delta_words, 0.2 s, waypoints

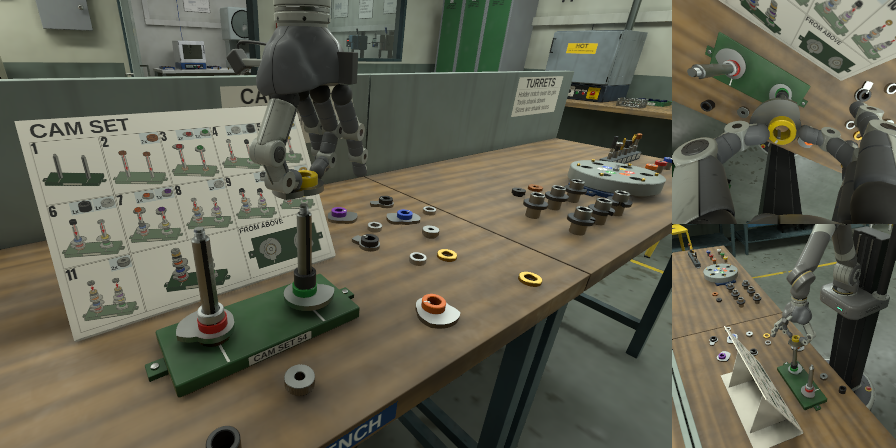R -35 154 454, 1 100 1, 48 -1 88, 35, tips 0 -30 157, 30 94 176, 0 29 161, -30 100 175. Camera 362, 1 43 90, 100 -3 0

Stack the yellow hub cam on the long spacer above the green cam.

R down 7 tipaway 0 close 14t500512496i500500500m500476488r500500500
